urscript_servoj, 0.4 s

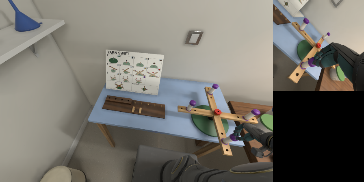R joints 34 -14 -36 132 37 51 -92, 251 -241 184, 3 0 -100, 100 1 3, 3, tips 13 31 105, 17 47 105, 4 47 105. Torso joints 515. Base. Camera 15 171 683, 64 11 -76, 17 -99 0
servoj([0.5848, -0.2412, -0.6292, 2.3033, 0.6505, 0.8968, -1.6045])
rq_move(245)
set_thumb([0.013, 0.031, 0.105])
set_index([0.017, 0.047, 0.105])
set_middle([0.004, 0.047, 0.105])
set_torso([0.515])
set_base([0.000, 0.000, 0.0000])

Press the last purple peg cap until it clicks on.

servoj([0.5713, -0.2158, -0.7042, 2.3586, 0.7602, 0.8755, -1.7680])
rq_move(246)
set_middle([0.004, 0.048, 0.105])
set_base([0.000, 0.000, 0.0001])
